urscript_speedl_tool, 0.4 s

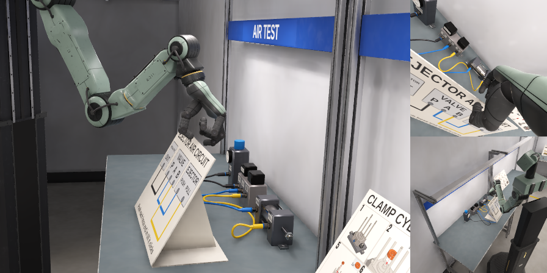R -14 309 1347, -30 91 -29, 93 34 10, 15, tips 22 32 129, 23 81 131, 8 52 89, -13 48 79. Base. Camera 565, 1 21 98, 100 -3 0

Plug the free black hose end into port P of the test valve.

speedl(in_tool([-0.014, 0.011, -0.052, -0.18, 0.00, 0.04]), a=5)
rq_move(220)
set_thumb([0.000, 0.000, 0.000])
set_index([0.000, 0.000, 0.000])
set_middle([0.000, 0.000, 0.000])
set_ring([0.000, 0.000, 0.000])
set_base([0.000, 0.000, 0.000])
